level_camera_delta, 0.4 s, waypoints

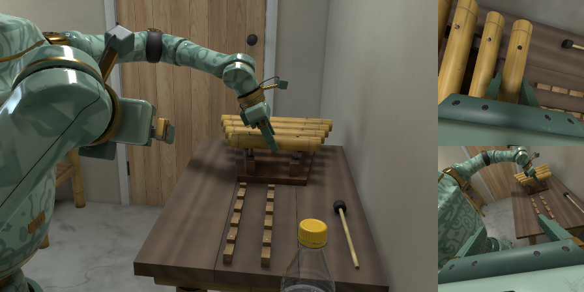R -127 186 558, 6 44 90, 99 9 -11, 110. L 144 391 1063, 45 89 -7, -14 0 -99, 37. Base. Camera 1287, 0 35 94, 100 0 0

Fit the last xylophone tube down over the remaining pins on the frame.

R500500500 L500519500500501501463 B500500500
